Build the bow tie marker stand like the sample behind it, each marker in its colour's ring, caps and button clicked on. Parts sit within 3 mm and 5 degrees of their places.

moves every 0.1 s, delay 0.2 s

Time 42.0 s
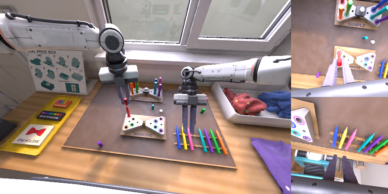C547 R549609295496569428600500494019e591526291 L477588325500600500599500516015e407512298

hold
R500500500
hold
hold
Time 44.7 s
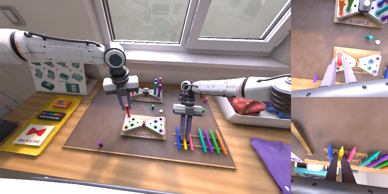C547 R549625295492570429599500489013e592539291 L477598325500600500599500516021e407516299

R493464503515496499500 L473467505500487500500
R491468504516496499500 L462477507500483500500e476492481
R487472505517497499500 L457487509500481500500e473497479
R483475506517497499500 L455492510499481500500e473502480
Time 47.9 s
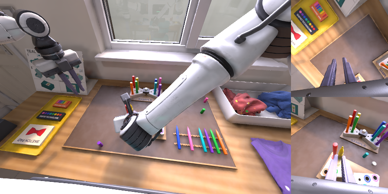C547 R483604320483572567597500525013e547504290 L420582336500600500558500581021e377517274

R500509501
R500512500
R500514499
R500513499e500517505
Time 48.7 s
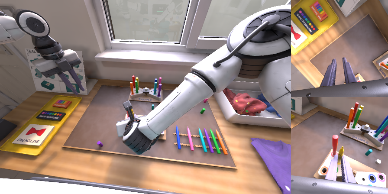C547 R484613320483572567597500525013e549516294 L420582336500600500558500582021e377517274

hold
hold
R500500500500500500510
R500500500500500500506
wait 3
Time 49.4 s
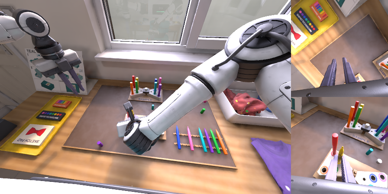C547 R484614320483572567597500525013e549518295 L420582336500600500558500582021e377517274

hold
R501495495
R503487488
R506477482
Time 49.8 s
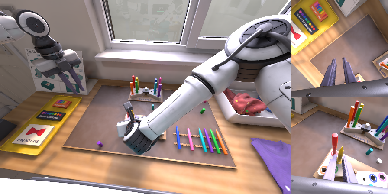C547 R484614320483572567597500525019e549518295 L420582336500600500558500582021e377517274

R509467477e508475493
R519465478498501500500e518471491
R535472483495502499500e537472491
R546482488491502497500e550476489
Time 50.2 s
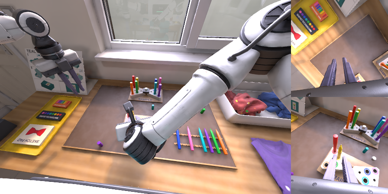C547 R486605313482572567597500525019e552511293 L420582336500600500558500581021e377517274

R547492491486503496500e555482486
R545498492483504496500e555487483
R544500493481504496500e552492481
R543500493481504496500e548496480
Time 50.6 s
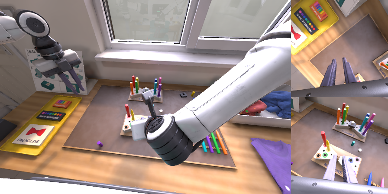C547 R503596307487581558598500522019e571500289 L420582336500600500558500581021e377517274

R542500493481504496500e543501480
R542500493482504497500e540505480
R542500492482504497500
R543501492481504497500
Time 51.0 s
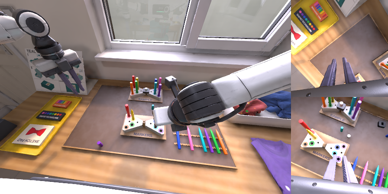C547 R522596304494594534599500516019e593498280 L420582336500600500558500581021e377517274

R543501492481504497500
R542501493481504498500
R542501493481504498500
R542501492481504498500
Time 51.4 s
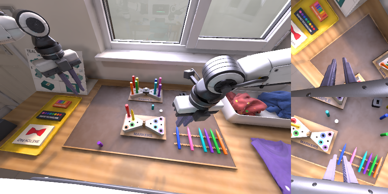C547 R541596300499600507600501509019e608504272 L420582336500600500558499582021e377517274

R542500492482504498500e511509492
R542500492482504499500e509507493
R542500492481504499500e507510497
R543501493481503499500
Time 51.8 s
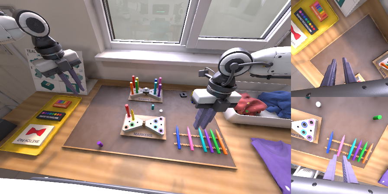C547 R559596297500598479600501503019e616509267 L420582336500600500558500582021e377517274

R542502493482503499500
R541507492482504499500
R539513493482504500500
R534523494483503500500
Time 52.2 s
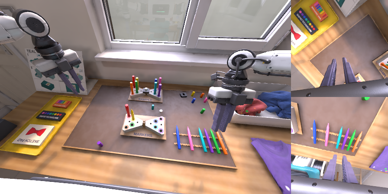C547 R577596294498588452600501497019e619515266 L420582336500600500558499582021e377517274

R527533495485502500500
R518537497489502500500
R509533499
R503523500
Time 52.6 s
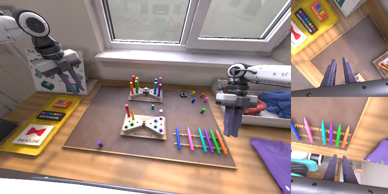C547 R592606291494572431600501491019e617525272 L420582336500600500558499582021e377517274

R500510500
hold
R500500501500500500500
hold
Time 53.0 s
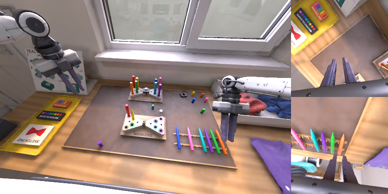C547 R594616290493569428600500490019e614531275 L420582336500600500558500582021e377517274

hold
R499506500
R499514499501501500500e497502503
R500520499e496507505
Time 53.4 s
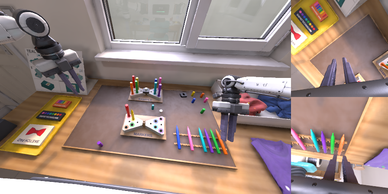C547 R594616291493569428600500490019e614532276 L420582336500600500558500582021e377517274

R500521500e498514503
R500518500e499516500
R500512500e500512500
Re500504500
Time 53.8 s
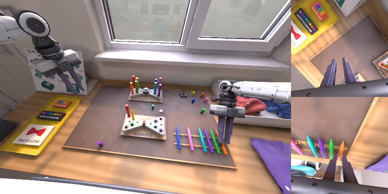C547 R594623290492570429599500489019e613535277 L420582336500600500558500582021e377517274

hold
R500500500
hold
hold
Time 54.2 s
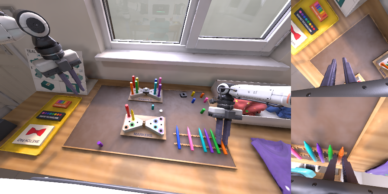C547 R594626291492570429599500489019e613538277 L420582336500600500558500581021e377517274

hold
R500500500500500500482
hold
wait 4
R500494500
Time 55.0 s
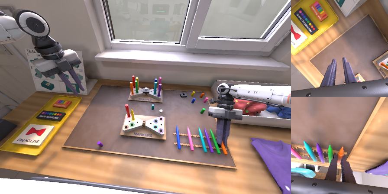C547 R594626290492570429599500489013e613538277 L420582336500600500558500582021e377517274

R500483500
R496472501502499499500
R489463502506497499500
R481461503510496499500
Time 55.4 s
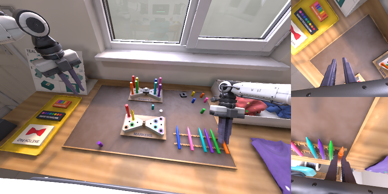C547 R594622290493570429599500490013e614536276 L420582336500600500558500582021e377517274

R473466504513494500500
R466474505515493500500
R462480506516493500500
R460486506516493501500
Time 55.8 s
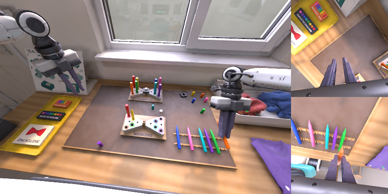C547 R585606292499581442600500498013e618525270 L420582336500600500558500582021e377517274

R458491506516493502500
R457494507517493502500e492485504
R457496507517492502500
R457498506516492503500
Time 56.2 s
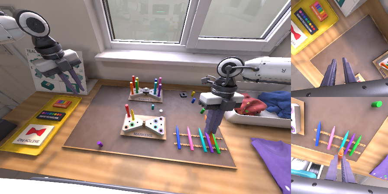C547 R567601294503593464600500509013e618518269 L420582336500600500558500582021e377517274

R457499506516493504500
R458500507516493504500
R457500507517493504500
R457500507516493505500e480489512
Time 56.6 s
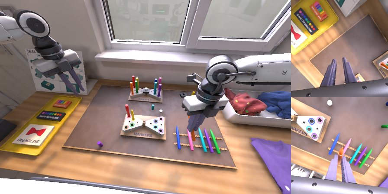C547 R546600298502600492598499522013e610512274 L420582336500600500558500581021e377517274

R457499506516492505500
R458499506516492506500
R458500506516492506500
R458501506516493507500
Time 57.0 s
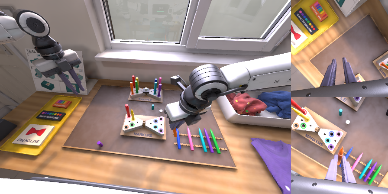C547 R529600300496599514595499531013e603508279 L420582336500600500558500581021e377517274

R457500507516493507500
R457499507515492507500e471502515
R457500507515492508500e471507515
R457501507515492508500e471512515
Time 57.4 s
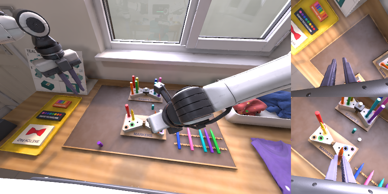C547 R511600303484592536591499542013e592508285 L420582336500600500558500582021e377517274

R457500506515492509500e471517514
R456500507514493509500e469519513
R453501507512494508500e467521513
R458504506508496505500e467519510
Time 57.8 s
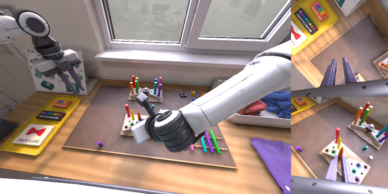C547 R492600305469580552585500552013e578512292 L420582336500600500558500582021e377517274

R470508504504498503500e475515506
R484508503
R494504502
hold
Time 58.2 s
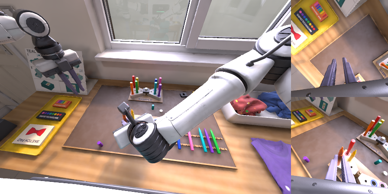C547 R476603308461572558583500556013e564520296 L420582336500600500558500582021e377517274

hold
R500504500
R500508499
R499508500
R500508500
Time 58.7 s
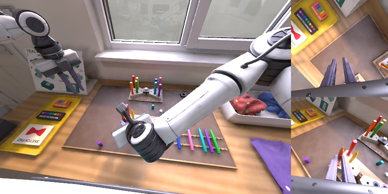C547 R475604308461572558583500556013e563522297 L420581336500600500558500581021e377517274

R500510500
R500512500
R500514499
R500513499e497507501
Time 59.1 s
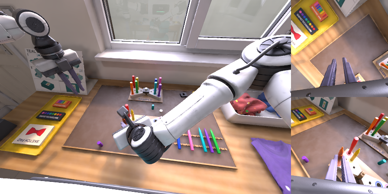C547 R475608308461572558583500556013e562525297 L420581336500600500558500582021e377517274

R500511499e498504501
R500507499
hold
R500501499
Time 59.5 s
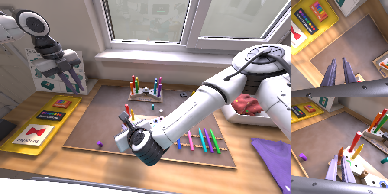C547 R475613308461571558583500556013e561529298 L420582336500600500558500582021e377517274

hold
hold
R500500499500500500510
R500500499500500500506
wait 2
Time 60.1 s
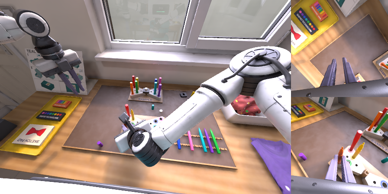C547 R475614308461571558583500556013e560529298 L420582336500600500558500582021e377517274

hold
hold
R503495498
R507488491
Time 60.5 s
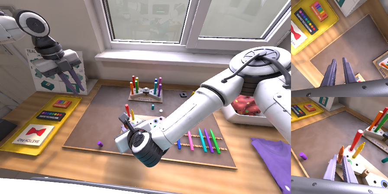C547 R475614308461572558583500556019e560530298 L420582336500600500558500582021e377517274

R517483488499501499500
R530483488496502497500e524477496
R539487490493503495500e530473493
R541493493489506493500e530474491
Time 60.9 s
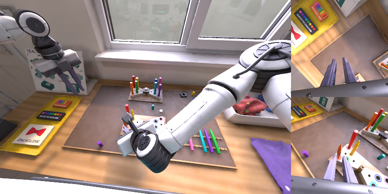C547 R480609304462573557583500555019e564526297 L420582336500600500558499581021e377517274

R539497495486508492500e527476489
R538499496485508491500
R537499496484508492500
R537499496484508492500
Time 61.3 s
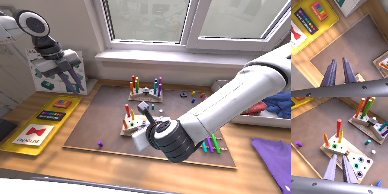C547 R498606301475585547588500548019e576515293 L420582336500600500558500582021e377517274

R537500496484507493500e524489487
R537500496484507493500
R537500496484508493500
R537501495484508494500
